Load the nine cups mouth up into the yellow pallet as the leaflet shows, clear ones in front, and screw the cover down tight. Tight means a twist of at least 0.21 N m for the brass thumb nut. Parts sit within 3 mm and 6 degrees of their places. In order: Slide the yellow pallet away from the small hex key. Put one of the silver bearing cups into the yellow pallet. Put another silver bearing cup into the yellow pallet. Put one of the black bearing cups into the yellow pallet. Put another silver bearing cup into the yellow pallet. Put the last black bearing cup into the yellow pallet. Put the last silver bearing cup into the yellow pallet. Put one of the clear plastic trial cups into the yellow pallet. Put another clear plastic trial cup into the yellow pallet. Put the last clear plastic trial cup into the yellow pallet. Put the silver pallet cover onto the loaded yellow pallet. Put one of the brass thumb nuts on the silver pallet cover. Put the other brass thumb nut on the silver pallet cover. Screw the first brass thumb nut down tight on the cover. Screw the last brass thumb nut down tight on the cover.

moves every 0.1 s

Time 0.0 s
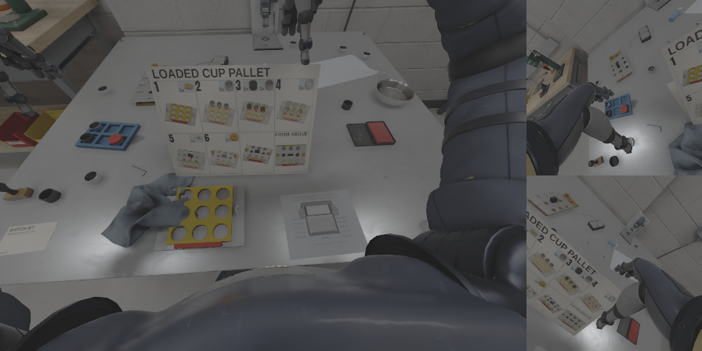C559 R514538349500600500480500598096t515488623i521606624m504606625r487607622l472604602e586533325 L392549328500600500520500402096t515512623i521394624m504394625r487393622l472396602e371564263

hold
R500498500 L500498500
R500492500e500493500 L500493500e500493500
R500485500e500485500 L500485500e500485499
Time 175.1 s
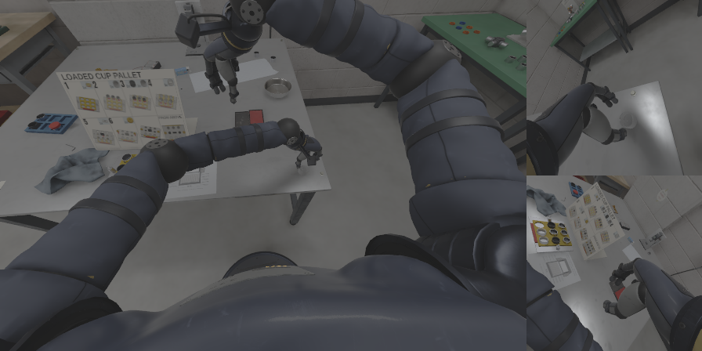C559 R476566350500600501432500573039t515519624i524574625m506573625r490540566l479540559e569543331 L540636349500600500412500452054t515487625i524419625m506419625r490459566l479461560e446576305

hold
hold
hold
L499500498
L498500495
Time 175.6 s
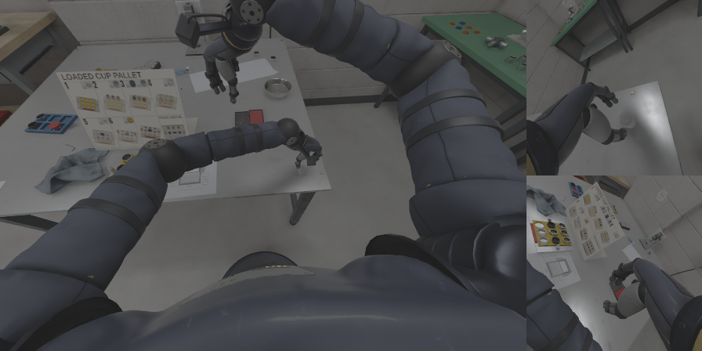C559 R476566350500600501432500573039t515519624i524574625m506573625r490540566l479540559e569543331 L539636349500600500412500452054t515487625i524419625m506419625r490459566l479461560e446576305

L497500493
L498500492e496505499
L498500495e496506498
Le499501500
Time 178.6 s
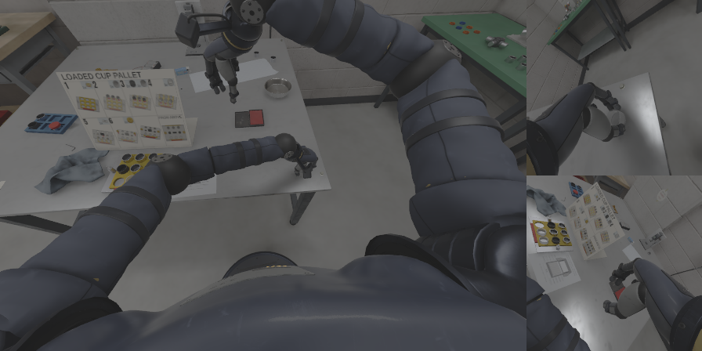C559 R476565350500600501432500573039t515519624i524574625m506573625r490540566l479540559e569543331 L538646345500600500412500452031t515479625i524437626m506429626r490459566l479461560e445584302

Li500506500
Lt500494499i499501499m500502499
Lt500492499i499502499m500504499r500500497l500500498
Lt500493499l500500497
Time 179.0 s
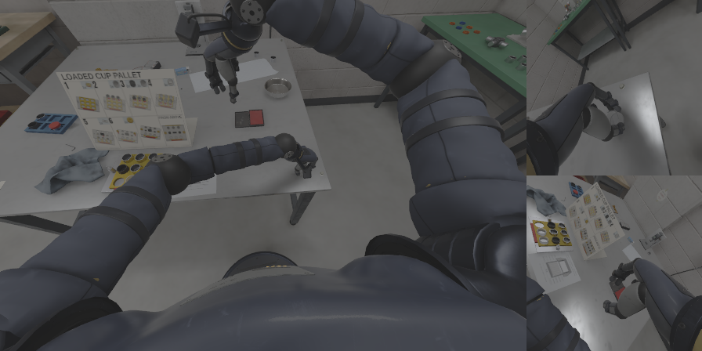C559 R476565350500600501432500573039t515519624i524574625m506573625r490540566l479540559e569543331 L538647345500600500412500452026t515476624i523441625m506429625r490459566l479461560e445584302

Lm500504499r500500497
Lr500500497l501500497
Li500501500m500504499l501499498
Lt500495499m500505499r500499498
Lr500499498l500499499
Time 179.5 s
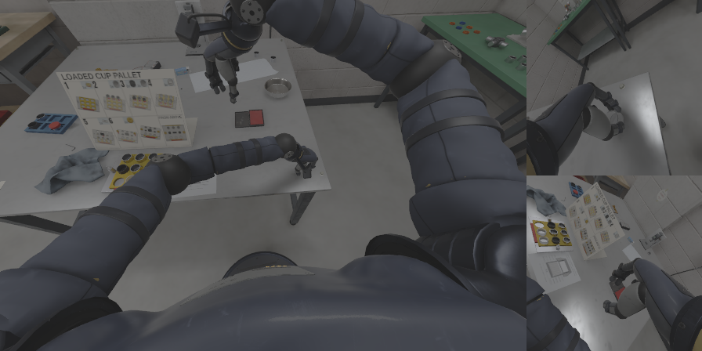C559 R476565350500600501432500573039t515519624i524574625m506573625r490540566l479540559e569543331 L538647345500600500412500452023t516474624i523442625m506430625r490459560l479460555e445584302

hold
Lm500504499
Lt500499500m500501500r500500501
Lt500501500i500499500m500499500l500500501
Lt500502500i500497500m500498500
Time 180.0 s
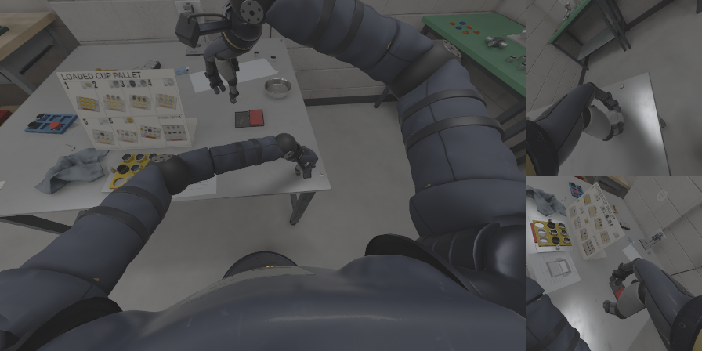C559 R476565350500600501432500573039t515519624i524574625m506573625r490540566l479540559e569543331 L538647345500600500412500452025t516475624i523441625m506429626r490459561l479460555e445584302

Lt500503500i500496500m500497500
Lt500504500i500495500m500496500
Lt500511500i500482500m500489500r500500502l500500501
Lt500509500m500492500l501501503
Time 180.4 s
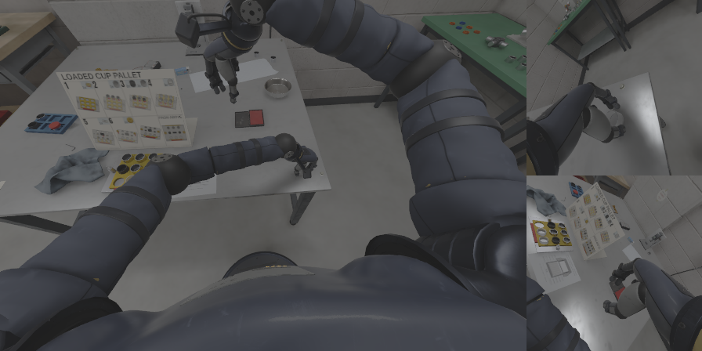C559 R476565350500600501432500573039t515519624i524574625m506573625r490540566l479540559e569543331 L538647345500600500412500452037t515480624i523433625m507424626r490459561l478460556e445584302

Li500487500m500497500r500500502
Lr500500502l500501502
Lr500500502l500500502
hold
Lr500501502
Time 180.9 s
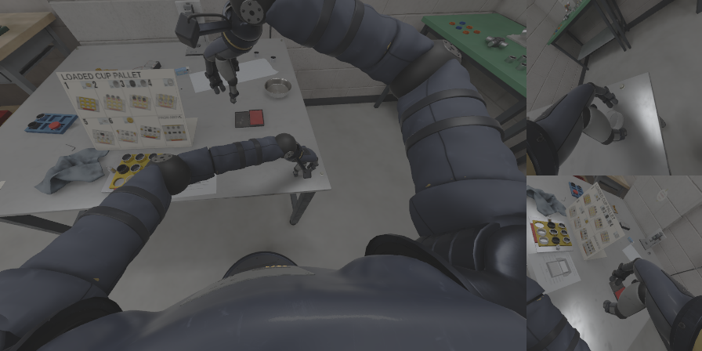C559 R476565350500600501432500573039t515519624i524574625m506573625r490540566l479540559e569543331 L538647345500600500412500452051t515487624i523420625m507420626r490459565l479461559e445584302

L498500502
L496500505
L495500507
L496499507
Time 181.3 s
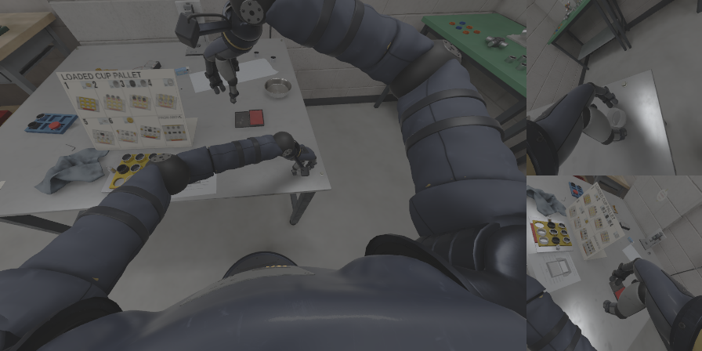C559 R476565350500600501432500573039t515519624i524574625m506573625r490540566l479540559e569543331 L537647347500600500412500452051t515487624i523420625m507420626r490460566l479461560e445584302

L497499504
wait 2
L500500500
Lt500495500i500504500m500505500
Li500505500
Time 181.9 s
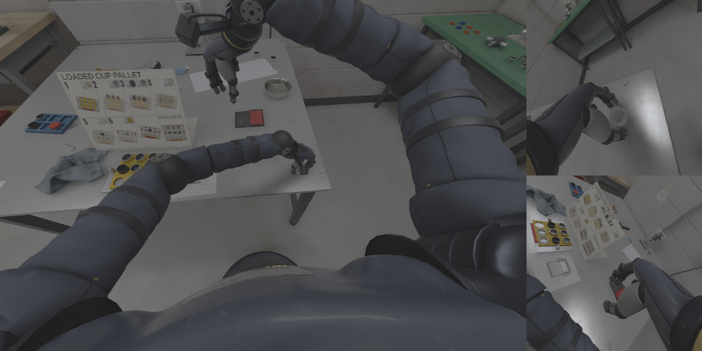C559 R476565350500600501432500573039t515519624i524574625m506573625r490540566l479540559e569543331 L536646348500600500412500452051t515487624i523420625m507421626r490460566l479461560e445584302

Lt500495500m500506500
Lt499496500i500504500m500506500
Lt499496500i500504500m500506500
Lt500496500i500504500m500506500
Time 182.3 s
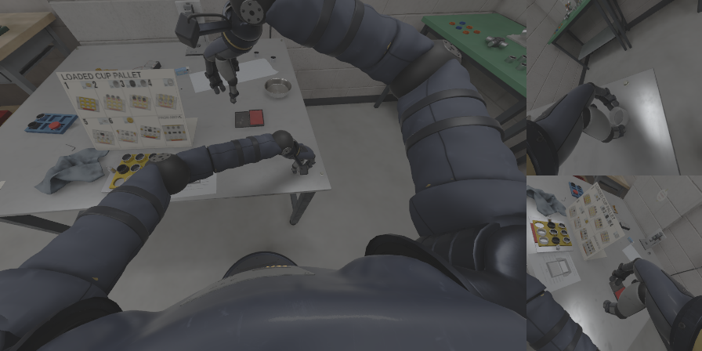C559 R476565350500600501432500573039t515519624i524574625m506573625r490540566l479540559e569543331 L536646348500600500412500452038t515481624i523426625m506429626r490460566l479461560e445584302

Lt500495500i500504500m500506500
Lt500501500i500504500m500501499
Lt500501500i500504500
Li500504500
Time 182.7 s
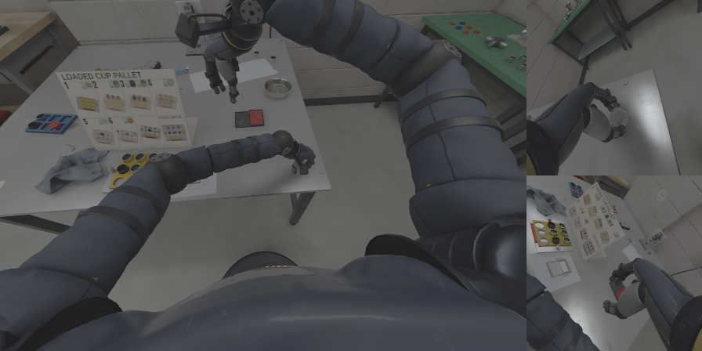C559 R476565350500600501432500573039t515519624i524574625m506573625r490540566l479540559e569543331 L536646348500600500412500452035t515481625i523432625m507431625r490460566l479461560e445584302

Lt500494499i501500500m500502500
Lt501489498i500501499m500505499r500500499l500500499
Lt501485497i499503499m500506498r500500497l501500497
Li499505499m499507498
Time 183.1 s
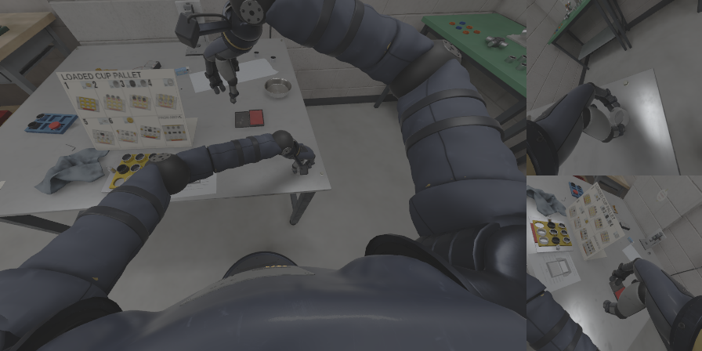C559 R476565350500600501432500573039t515519624i524574625m506573625r490540566l479540559e569543331 L536646348500600500412500452032t515479624i524431625m507431625r490460565l479461559e445584302

Lt501492499i499504499m499505498r500500497l501500497
Lr500500497l500500497
Li500504499r500500497
Lt500491499r500500497l500500498
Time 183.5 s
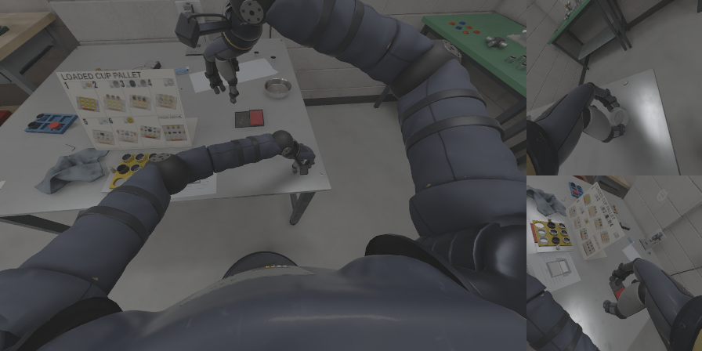C559 R476565350500600501432500573039t515519624i524574625m506573625r490540566l479540559e569543331 L536646348500600500412500452032t515479624i523432625m506432625r490460561l479461555e445584302

Lr500500497l500499498
L500499500
L500493500
L500484500t500491498r499499499l500499499
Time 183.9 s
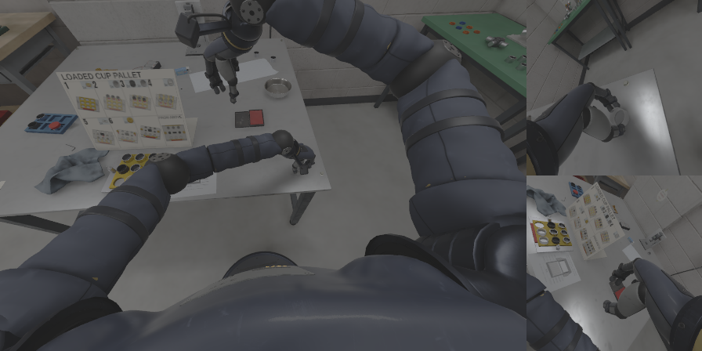C559 R476565350500600501432500573039t515519624i524574625m506573625r490540566l479540559e569542331 L536645348500600500412500452032t515479625i524432625m506432625r491460558l479460553e445583302

L497470500499499500500
L491461499499497500500
L474465498500492500500r500498499l500499499e469482506
L457476496500487500500
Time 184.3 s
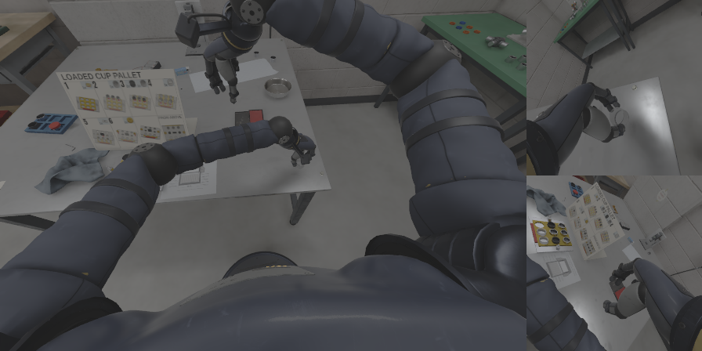C559 R475565350500600501432500573039t515519624i524574625m506573625r490540566l479540559e569543331 L534633348500600500414500449032t515479624i524432625m506432625r490459557l478459552e437577305

L448485496500484500500t500489498i499504499m501505498
L445492495500483500500t500488498i499505499m501506498r500499499
L445496495499483500500
L445499495499483501500e455500483
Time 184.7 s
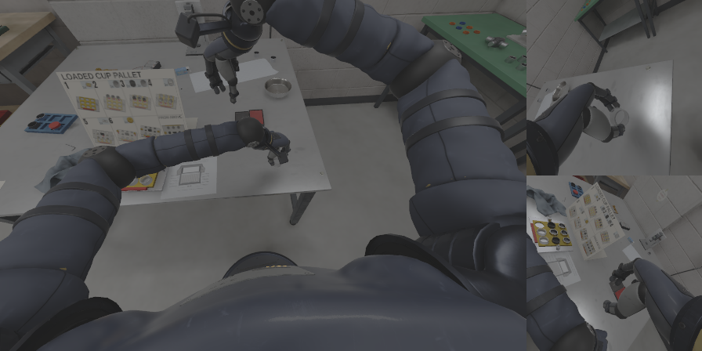C559 R476565350500600501432500573039t515519624i524574625m506573625r490540566l479540559e569543331 L509627345501600500430501428032t515479624i524432625m507432625r490457556l478458551e416576300

L445500495499483501500e458499481
L445501495499483500500e459500478
L445501495500483500500e462500476
L444501495500483501500
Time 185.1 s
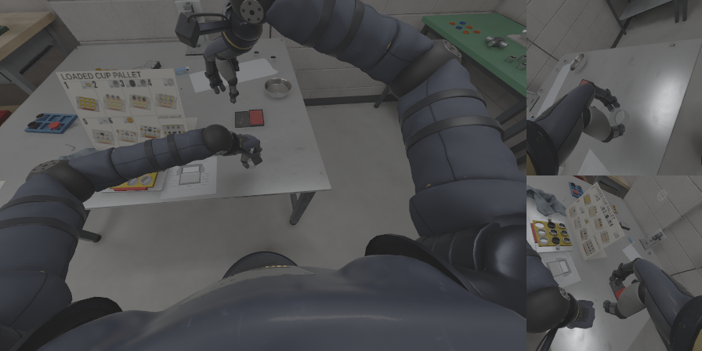C559 R476565350500600501432500573039t515519624i524574625m506573625r490540566l479540559e569542331 L488627343501600500448500415032t515479624i524432625m507432625r490457556l478458551e398576290

L445500496500483501500
L445500496499483500500
L445500495499483500500
L445500495500484501500t501491499i499503500m499505499e471492470
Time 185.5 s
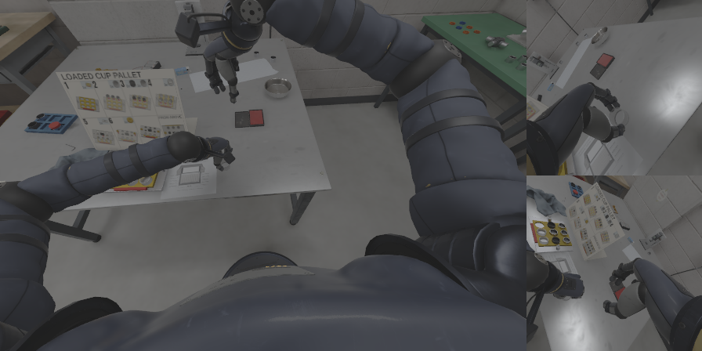C559 R476565350500600501432500573039t515519624i524574625m506573625r490540566l479540559e569542331 L461627341501600500474500403032t515479624i524432625m507432625r490457556l478458551e384576277

L445500495500484501500e474489471
L445500496500483500500
L445500495499483500500i500504499
L445500495499483501500
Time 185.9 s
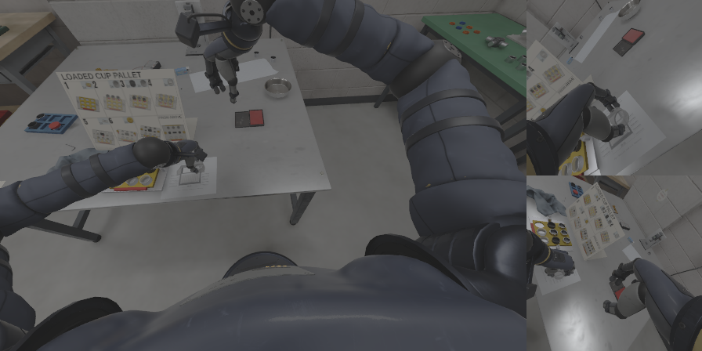C559 R476565350500600501432500573039t515519624i524574625m506573625r490540566l479540559e569543331 L437627339501600500499500400032t515479625i523431626m506432625r490457556l478458551e373572264

L445500495500483501500
L445500495500483500500e485488472
L445499496500483500500e487487474
L445500496500483501500e490489477
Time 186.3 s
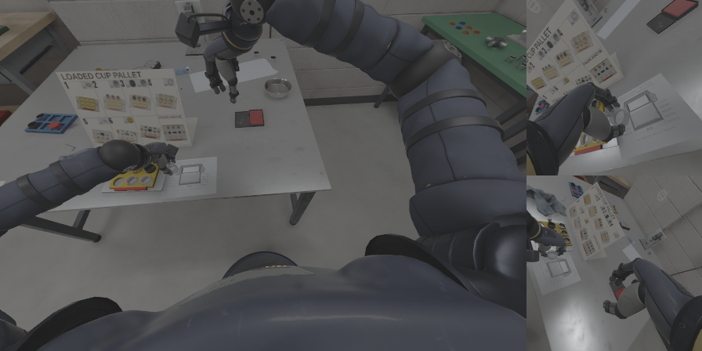C559 R476565350500600501432500573039t515519624i524574625m506573625r490540566l479540559e569542331 L414627337500600500524500403032t515479625i524432625m506432625r490457556l478458551e367567251

L445500495500483501500
L445500495500483500500
L445500495500483500500
L445501496500483500500
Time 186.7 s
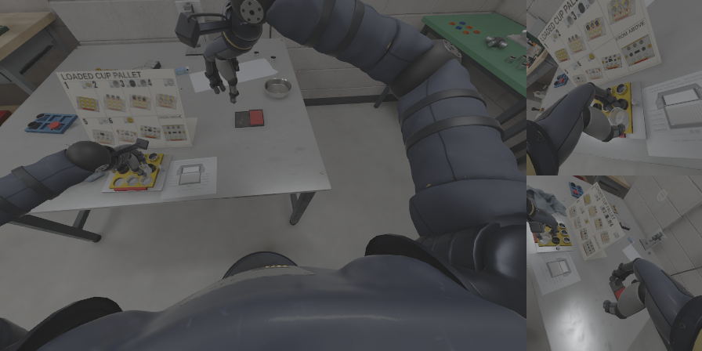C559 R476565350500600501432500573039t515519624i524574625m506573625r490540566l479540559e569542331 L390627334500600500548500412032t515479625i524432625m506432625r490457556l478458551e364563242

L446503496500483501500
L446505495500483501500
L450509495500485501500
L457513496500487500500e499497497
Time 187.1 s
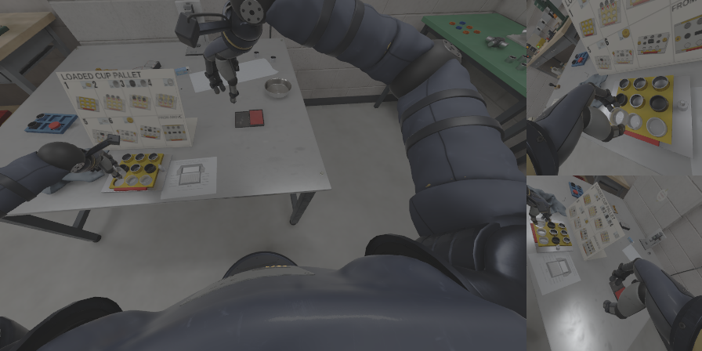C559 R476565350500600501432500573039t515519624i524574625m506573625r490540566l479540559e569542331 L367629332500600500568500427032t515479625i524432625m506432625r490457556l478458551e363562237

L472515498500491500500
L486514499500495501500
L496509499t500491498
L499503500
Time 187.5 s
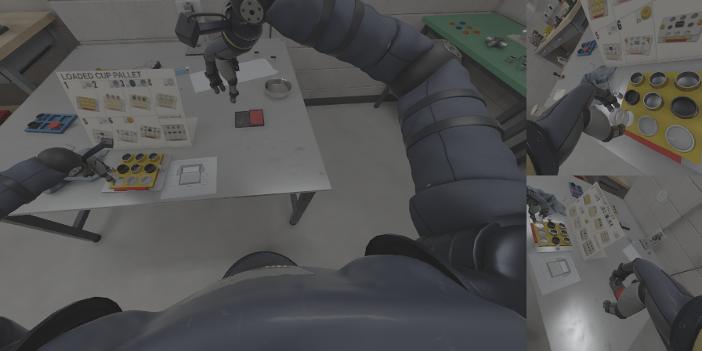C559 R476565350500600501432500573039t515519624i524574625m506573625r490540566l479540559e569542331 L359635331500600499574500433032t515479625i524432625m506432625r490457556l478458551e363562238

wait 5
L501499500
hold
L501500500
hold
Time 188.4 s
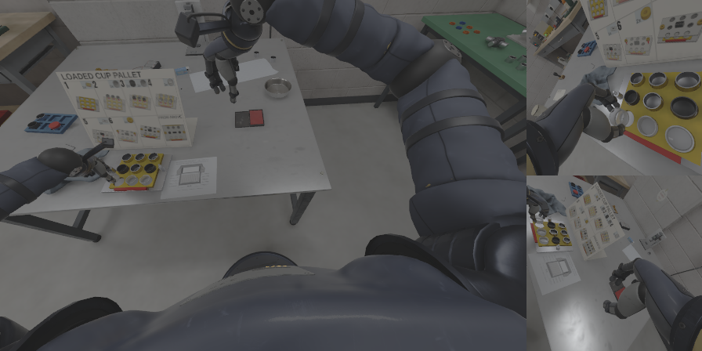C559 R476565350500600501432500573039t515519624i524574625m506573625r490540566l479540559e569542331 L359635331499600500574500433032t515479624i524432625m506432625r490457556l478458551e363563238

hold
L499505502499500501500
L498510503498500502500
L499512503496500503500
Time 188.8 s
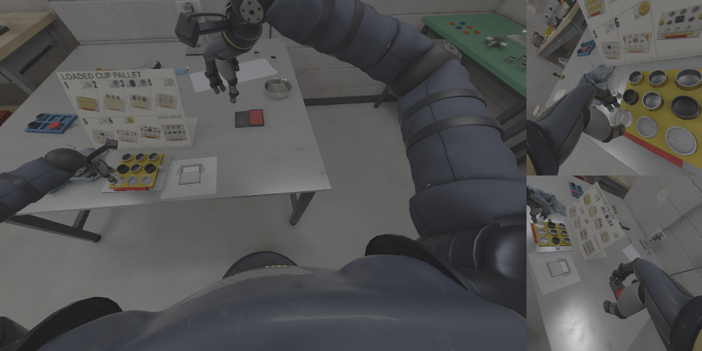C559 R476565350500600501432500573039t515519624i524574625m506573625r490540566l479540559e569542331 L359638332498600497574500433032t515479624i524432625m506432625r490457556l478458551e363564240

L500511502495500504500
L501509501497500503500
L501506500499500502500
L501503501
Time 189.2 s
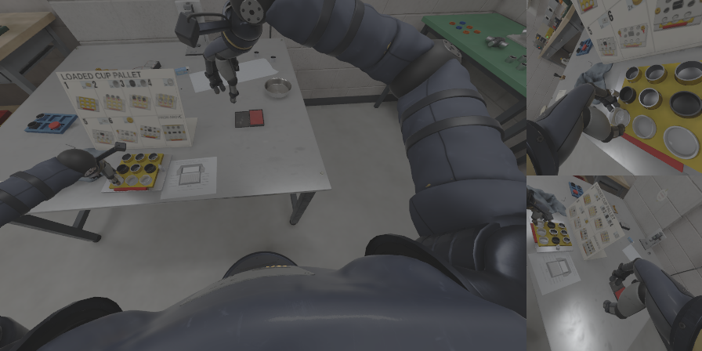C559 R476565350500600501432500573039t515519624i524574625m506573625r490540566l479540559e569542331 L359641332494600493574500433032t515479624i524432625m506432625r490457556l478458551e364566243

L503502502
L502502502501500499500
L500503500503500497500
L499503498504500496500
